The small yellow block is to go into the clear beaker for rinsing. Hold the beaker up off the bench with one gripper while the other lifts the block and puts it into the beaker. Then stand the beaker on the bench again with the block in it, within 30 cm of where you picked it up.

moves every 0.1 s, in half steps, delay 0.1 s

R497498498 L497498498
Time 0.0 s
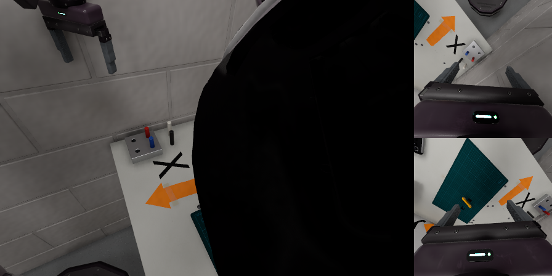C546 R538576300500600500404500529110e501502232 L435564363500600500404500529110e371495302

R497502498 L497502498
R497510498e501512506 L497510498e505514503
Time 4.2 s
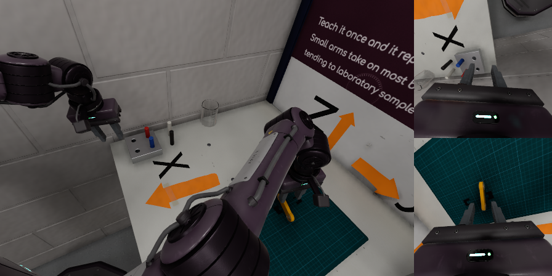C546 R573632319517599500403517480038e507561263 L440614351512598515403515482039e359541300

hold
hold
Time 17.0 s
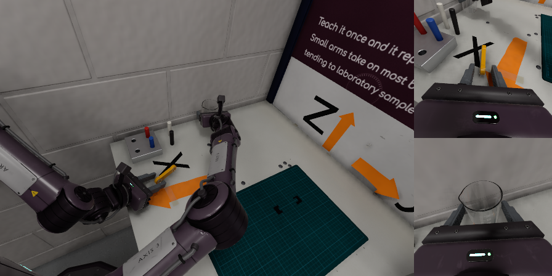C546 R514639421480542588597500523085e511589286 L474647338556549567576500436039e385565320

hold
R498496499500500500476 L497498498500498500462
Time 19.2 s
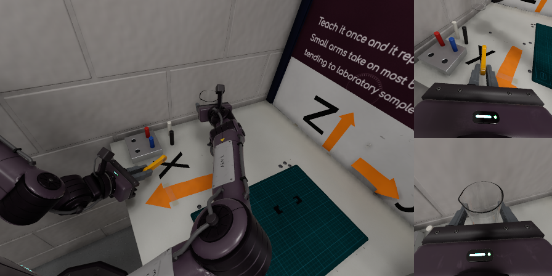C546 R509618407480537591597493525070e515574269 L466630337555550566577500436014e371558321

R418478443522492486500 L464406499485496511500e435472489
R421482436519492486500 L469410503478494514500e446468473
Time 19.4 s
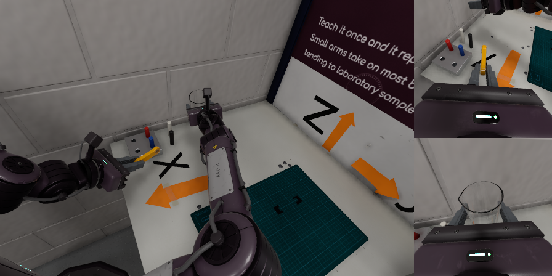C546 R499615401479530593595485526070e516573263 L461619337553554565578500437014e363554320

R424482431516494487500 L473414503473492518500e466468465
R426482427516494487500e515512450 L481422504472492520500e488470458
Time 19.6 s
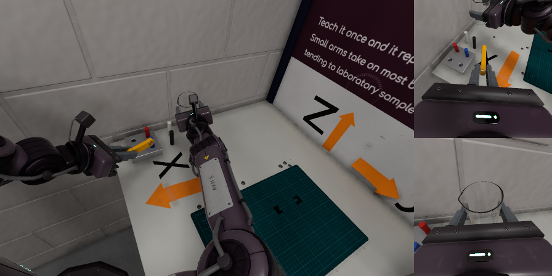C546 R491613394478524594594478528070e518572257 L458610337549562561579499439014e356550317

R430486425515494489500 L487432505474492521500e509476458
R432486422516494491500 L489438505472492522500e528480456
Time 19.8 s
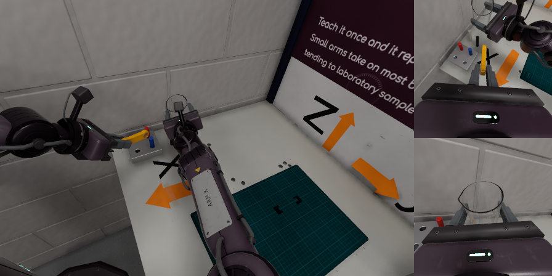C546 R483611386477519595592472528070e519573251 L456601338542572555581498441014e354547313

R432486422514494490500 L488440504471492521500e537478443
R436486424514494490500 L486440503472492520500e547478428
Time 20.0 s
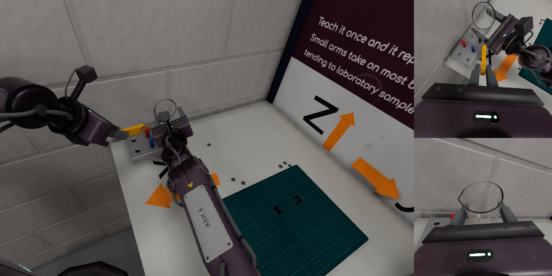C546 R476610378476514596590467528070e521576245 L455594339534581549583499444014e357544308

R442488429513494492500 L486444503476492517500e559484422
R457490446509496494500 L492456502481494514500e558496433
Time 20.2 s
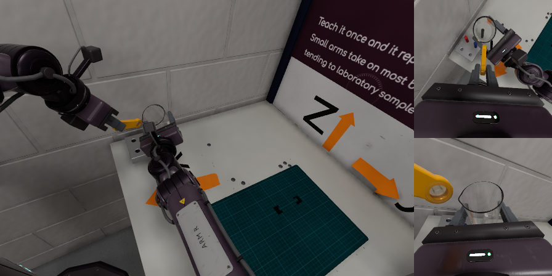C546 R469609369474510596588462528070e523579239 L453587339526588540584500446014e362542300

R471494465505498496500 L494470501487496508500e548504455
R484496484 L494484501
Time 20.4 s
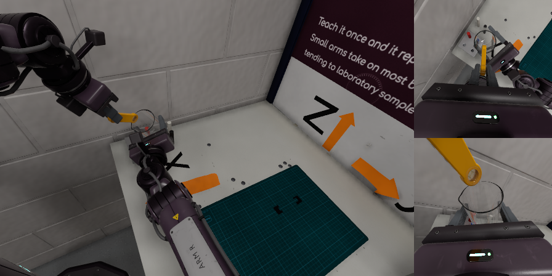C546 R464608363473507596587459528070e524582235 L453582339520592534586500448014e368541292

hold
R496498499
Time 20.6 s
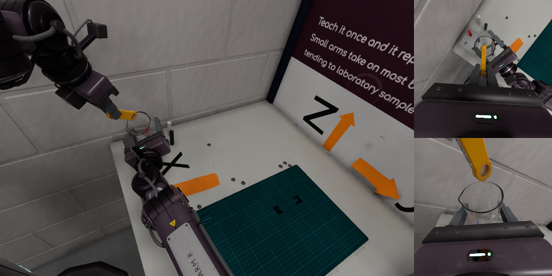C546 R462608361473507596586458527070e524583234 L452580340519593531586500449014e371541289

hold
L498502499
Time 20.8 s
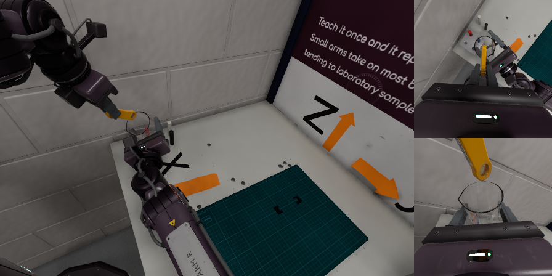C546 R462608361473507596586458528070e524583234 L452580340519593532586500449014e371541289

L504514505
L510526514
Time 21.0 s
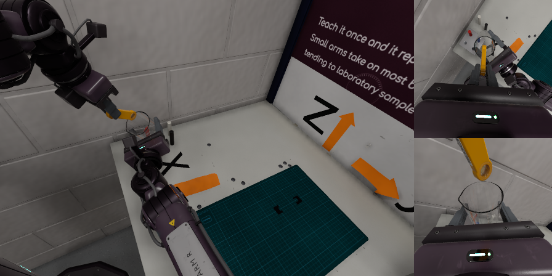C546 R462608361473507596586458528070e524583234 L452581340519593532586500449014e371541289

L513538523
L515546527
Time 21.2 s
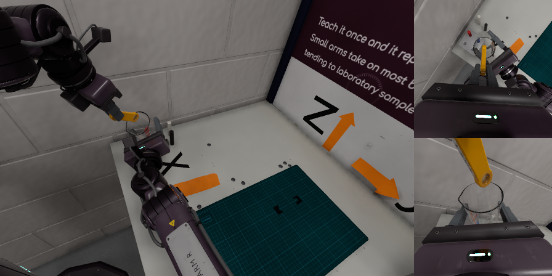C546 R462608361473507596586458528070e524583234 L454583341518593532586500449014e371542292

L516548526
L515544525
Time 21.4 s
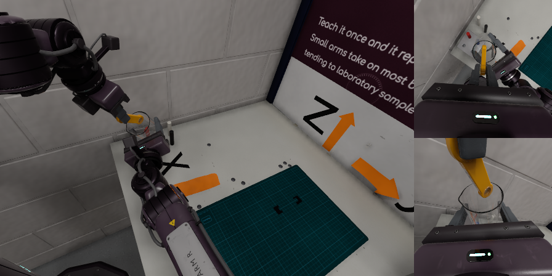C546 R462608361473507596586458528070e524583234 L456589345518593531586500449014e372543295

L514538522
L511534520
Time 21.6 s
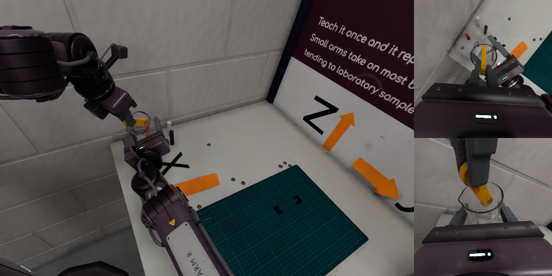C546 R462608361473507596586458528070e524583234 L458594347518593531586500449014e373545299

L509528516
L507524515
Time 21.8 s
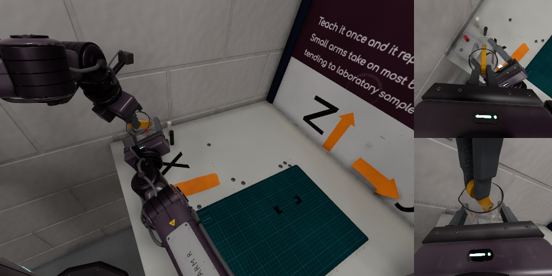C546 R462608361473507596586458528070e524583234 L459598350518593531586500449014e374546302

L505518511
L503514507
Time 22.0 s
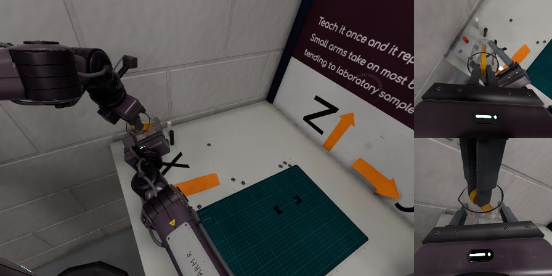C546 R462608361473507596586458528070e524583234 L460601352518593532586500449014e375547303

L499508504
hold
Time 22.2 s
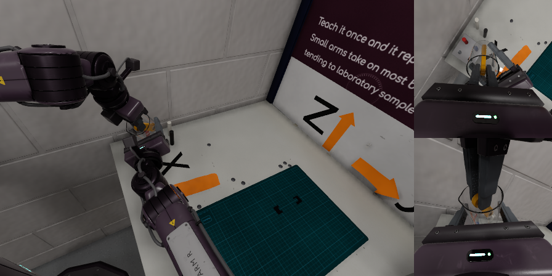C546 R462608361473507596586458528070e524583234 L461603353518593532586500449014e376548304

hold
hold
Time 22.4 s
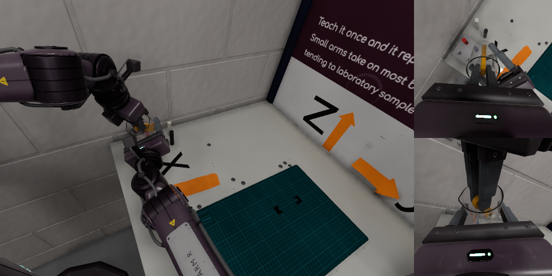C546 R462608361473507596586458528070e524583234 L461603353519593532586500449014e376548305

hold
hold
L497496498
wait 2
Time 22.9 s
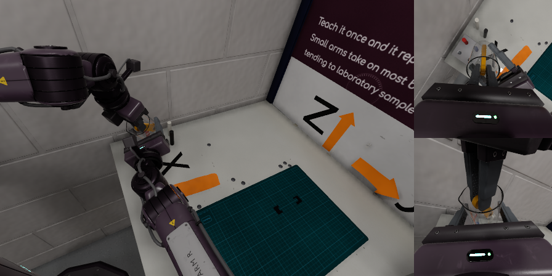C546 R462608361473507596586458528070e524583234 L461603353519593532586500449014e376548304

hold
L497498498500500500510
L497498498500500500507
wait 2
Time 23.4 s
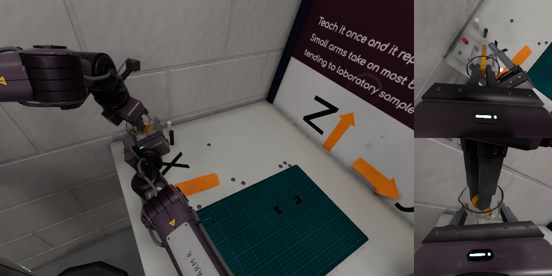C546 R462608361473507596586458528070e524583234 L461603353518593531586500449014e376548304

L498500499
hold
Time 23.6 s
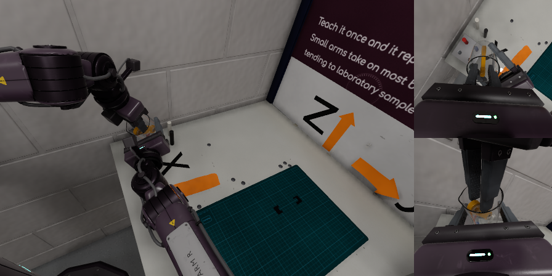C546 R462608361473507596586458528070e524583234 L461603353518593532586500449024e376548304

L495490494
L489474485
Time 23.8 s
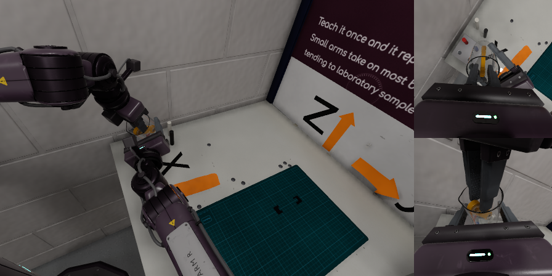C546 R462608361473507596586458528070e524583234 L461603353518593532586500449021e376548304

L480452472
L470432460
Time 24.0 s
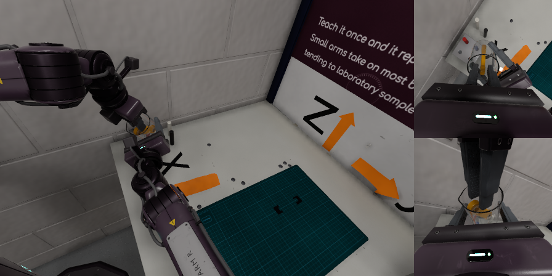C546 R462608361473507596586458528070e524583234 L460600352518593532586500449021e375547303

R504498505 L455426449
R515502520496502502500 L442434443
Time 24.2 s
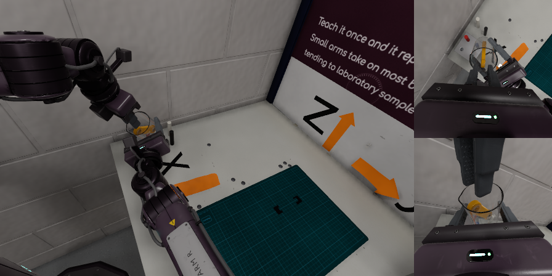C546 R462608361473507596586458528070e524583234 L457593347519593532586500449021e373545299

R530506540492504504500 L432444444e442470453
R547508562490508508500 L428452443e436474449
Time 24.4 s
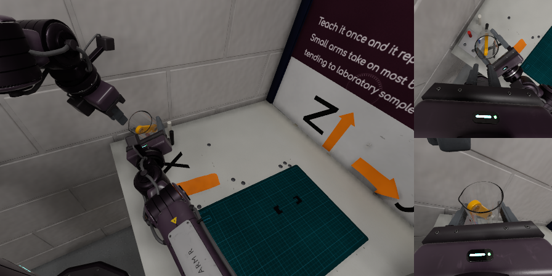C546 R464608363473508596587459528070e524581235 L452586341519593532586500449021e367541294

R557510573488510511500 L436462451e449484465
R562512576487510513500 L456474465e472494488
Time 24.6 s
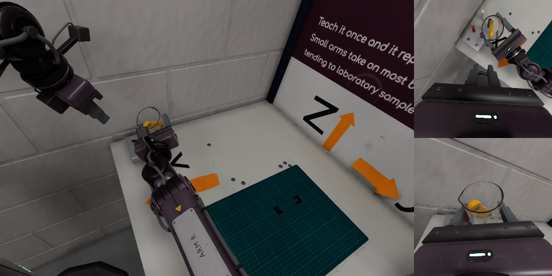C546 R469609370475511596589463527070e522578240 L444580335519593532586500449021e360538289

R568514578485510511500 L475486480e488498499
R569514576485510511500 L488496492e499500502
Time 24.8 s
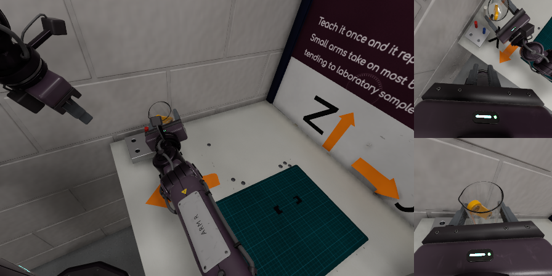C546 R476611378478515596591468525070e521575246 L439577331519593532586500449021e355537287

R568514574484510513500 L494500498499500502540
R573514570483512515500 L497500498500500500540
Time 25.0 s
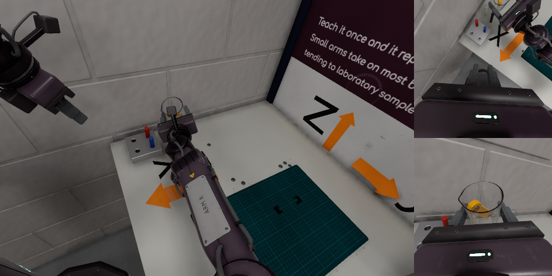C546 R484613387481520596594474524070e519573252 L438576330519593532586500449021e355537287

R578516563483514515500 L497498498500500500540
R581518556480516515500 L497498498500500500540
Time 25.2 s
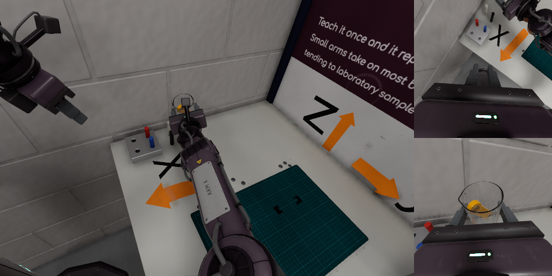C546 R492615396483525595596481522070e517572258 L438577330519593532586500449021e355537287

R581526548479514517500 L497500498500500500540
R576536538479514517500 L497500498500500500540
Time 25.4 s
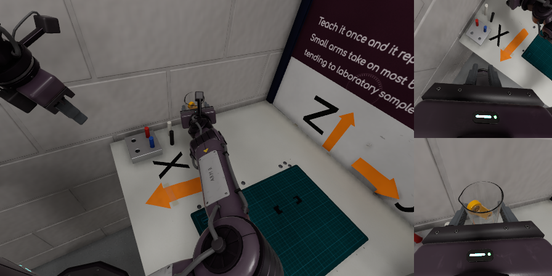C546 R501617402487532594598488518070e515572264 L438576330518593532586500449031e355537287

R557550527484512513500 L498498499500500500540
R526562518 L498498499500500500540
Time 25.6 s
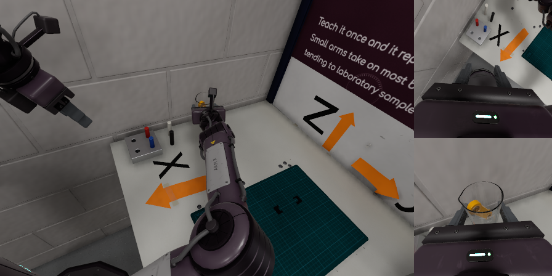C546 R509621407489539592599496513070e514574269 L438577330518593531586500449059e355537287

R506564512499502502500 L497498498500500500540
R501554506 L497500498500500500540
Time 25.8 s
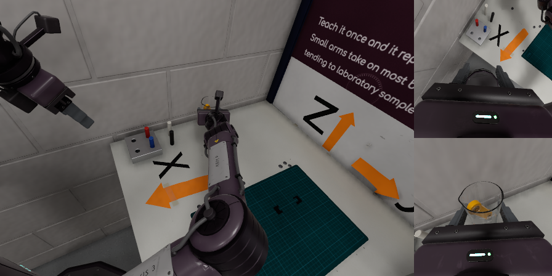C546 R513628409490541590599500511070e514577273 L438576330518593531586500449061e355537287

R499540502 L497500498500500500535
R498526499
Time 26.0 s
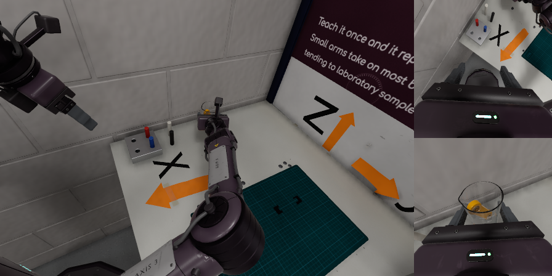C546 R513635410490542590599500511070e514579276 L438577330518593531586501449089e355537287

R497514498
hold
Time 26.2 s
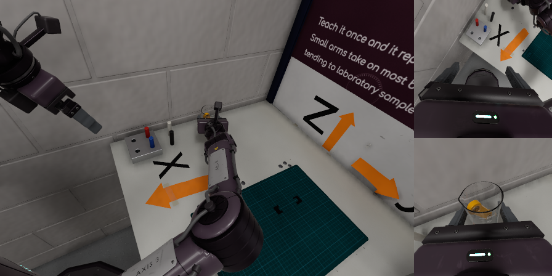C546 R513639410490541590599500511070e514581277 L438577330518593531586501449110e355537287

hold
hold
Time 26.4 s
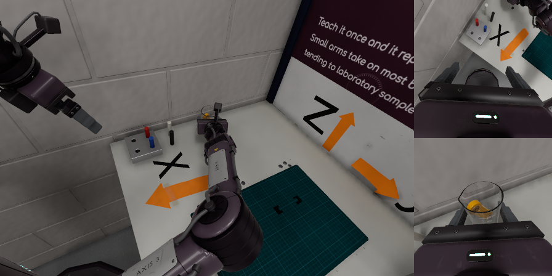C546 R513639410490541591599500511070e514581277 L438577330518593531586501449110e355537287

R498500499500500500528
hold
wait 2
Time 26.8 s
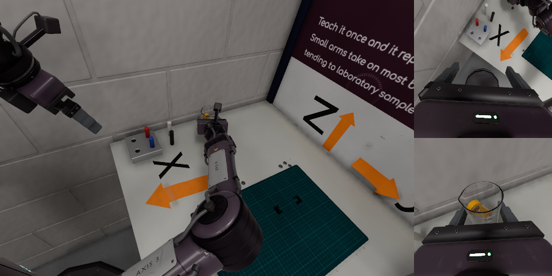C546 R513639410490541591599500511070e514581277 L438577330518593531586501449110e355537287

hold
hold
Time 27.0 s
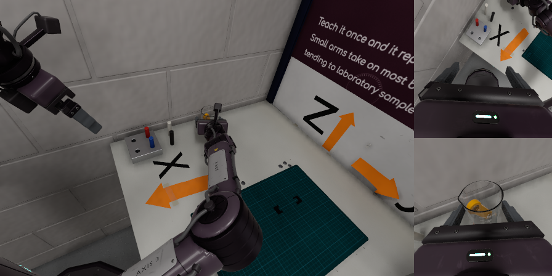C546 R513640410490542590599500511093e514581277 L438577330518593531586501449110e355537287

R498494496500500500512
R499484484
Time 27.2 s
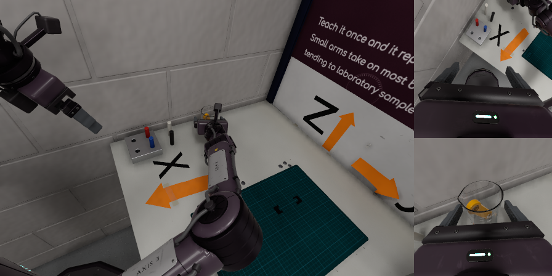C546 R513639410490542590599500511098e514581277 L438577330518593531586501449110e355537287

R500474468
R502462455 L497498498
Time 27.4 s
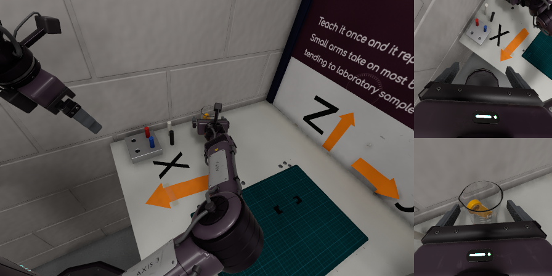C546 R513638409490542590599500511110e515580275 L438577330518593531586501449110e355537287

R503450446
R504434442e514480434
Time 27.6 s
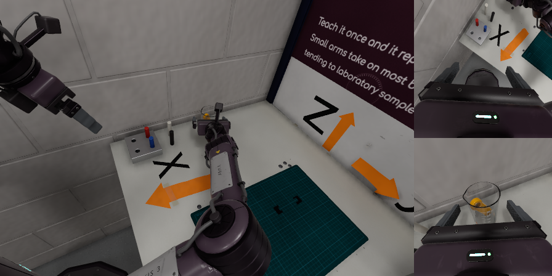C546 R514635404490542590599500511110e516578270 L438577330518593531586501449110e355537287

R505424440e512482430
R504422442e508484432
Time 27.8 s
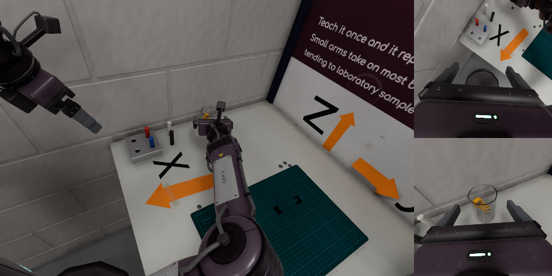C546 R514628398491541591599500510110e518576262 L438577330518593531586501449110e355537287

R503426446e505486440
R501442460e501490457
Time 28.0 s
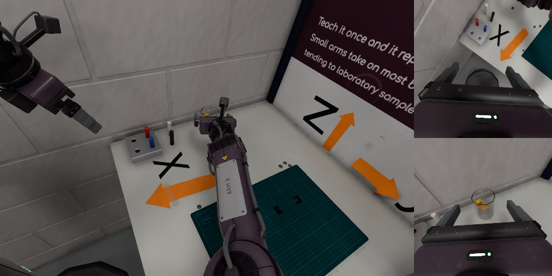C546 R515619392490541591599500510110e519574254 L438577330518593531586501449110e355537287

R501460474e501496474
R499482487
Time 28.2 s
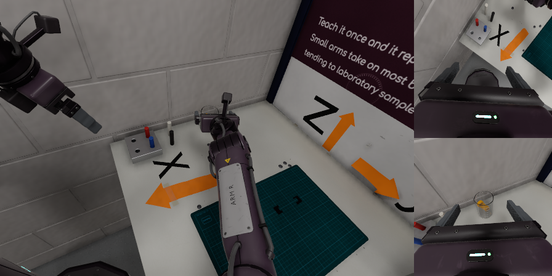C546 R516613387490541591599500511110e519573248 L438576330518593531586501449110e355537287

R498494496
hold
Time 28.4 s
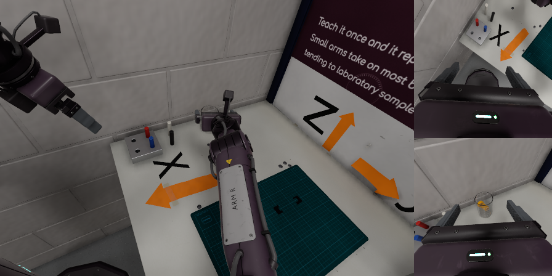C546 R516611385490542590599500511110e520573247 L438576330518593531586501449110e355537287

hold
hold
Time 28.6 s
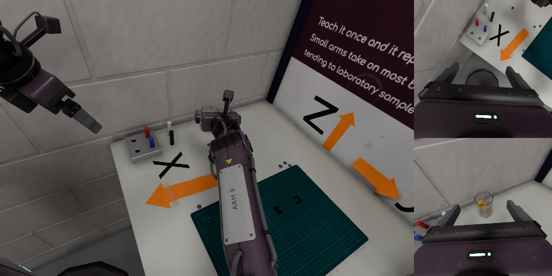C546 R516611386490542590599500511110e519573247 L438577330518593531586501449110e355537287

hold
hold
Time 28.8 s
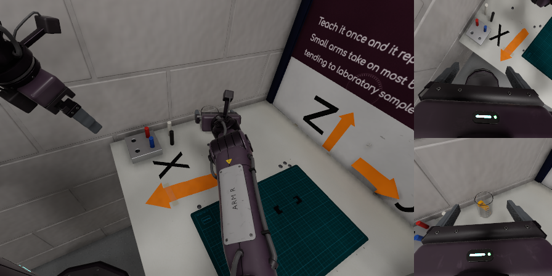C546 R516611386490542590599500511110e519573247 L438577330518593531586501449110e355537287

hold
hold
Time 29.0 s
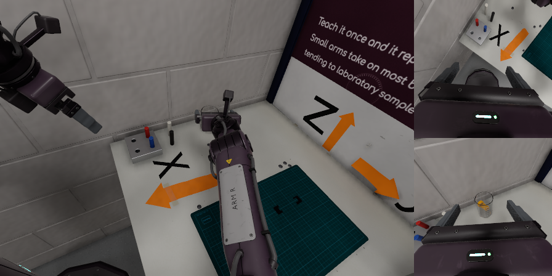C546 R516611386490542590599500511110e519573247 L438577330518593531586501449110e355537287

hold
hold
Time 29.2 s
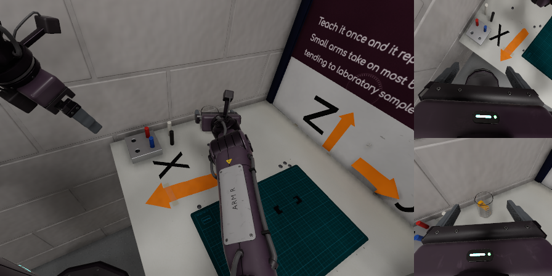C546 R516611386490542590599500511110e519573247 L438577330518593531586501449110e355537287

done
